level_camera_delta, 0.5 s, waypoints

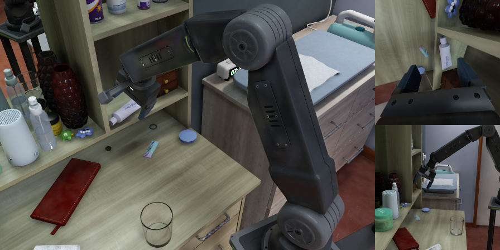R -142 541 715, -32 90 29, -76 -43 49, 80. Camera 802, 1 66 76, 100 -1 0

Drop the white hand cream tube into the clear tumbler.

R473550531503494493500
